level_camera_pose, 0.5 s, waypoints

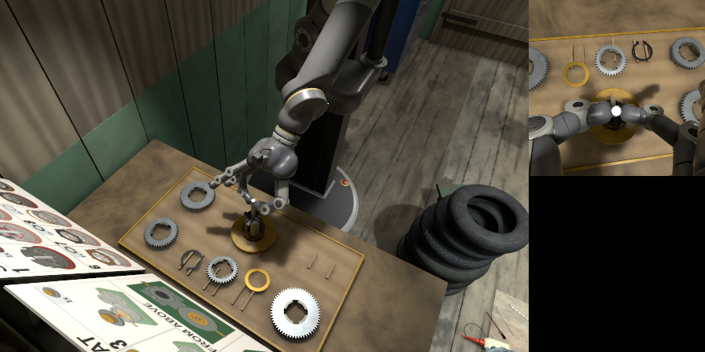R -18 703 485, -41 80 -45, -76 -2 65, 7, tips 0 -17 157, 30 104 172, 0 13 159, -30 103 173. Camera 861, 1 77 63, 100 -2 0
R496676371459580455424498565007t500500500i500500500m500500500r500500500

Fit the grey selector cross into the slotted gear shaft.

R496686371460580455424499565000t500506497i500495502m500492497r500505497
